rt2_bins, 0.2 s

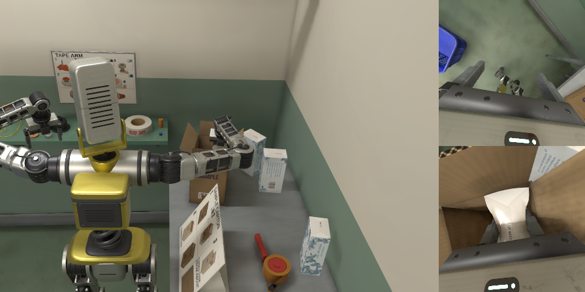R 548 -459 227, 46 -9 -89, -18 -98 1, 50. L 333 291 385, 18 11 -98, 50 -86 0, 110. Base. Camera -1164 -247 1400, 82 -10 -56, -7 -100 7

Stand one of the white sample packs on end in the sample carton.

0 128 128 119 128 128 128 143 128 128 128 128 128 128 0 128 128 128
